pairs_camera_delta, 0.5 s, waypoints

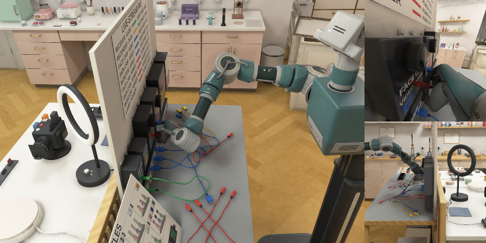R -102 62 1311, -60 44 67, 7 -80 59, 0, tips 15 39 106, 18 60 109, 6 45 62, -11 43 56, -22 42 51. Base. Camera 972, -3 -81 -58

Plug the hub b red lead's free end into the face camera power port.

position x=-15 y=+1 z=-5 rotation rx=+0.2 ry=-3.4 rz=+2.5 grip=+1 thumb thumb_x=+6 thumb_y=+25 thumb_z=-20 index index_x=+8 index_y=-30 index_z=-25 middle middle_x=+0 middle_y=+0 middle_z=+0 ring ring_x=+0 ring_y=+0 ring_z=+0 little little_x=+0 little_y=+0 little_z=+0 | base forward=+0 left=+0 turn_left=+0.0
